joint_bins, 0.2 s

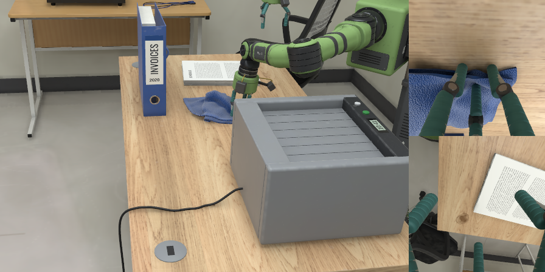R joints 118 1 -106 73 -59 85 -114, 474 53 225, 0 0 -100, 0 100 0, 102. L joints 85 87 -102 120 74 -74 109, 372 409 15, 9 9 -99, -96 28 -6, 31. Torso joints 599. Camera -484 1851 839, 50 -72 -48, -81 -58 4

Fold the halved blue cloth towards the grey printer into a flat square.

128 127 128 127 128 128 128 255 128 126 129 123 130 128 124 53 128
